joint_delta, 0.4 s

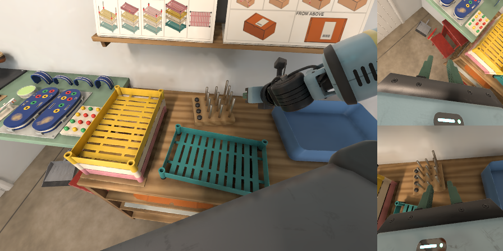R joints -16 131 8 128 26 -46 -60, 519 -389 241, 74 -18 -65, -24 -97 0, 35. L joints 82 118 -58 134 -95 51 31, 367 493 328, 61 5 -79, 8 -100 0, 35. Torso joints 449. Base. Head -19 50. Camera 161 -26 609, 61 -21 -76, -32 -95 0

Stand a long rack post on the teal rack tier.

R501500500501500499500500 L500501499499501500499500 B501466528
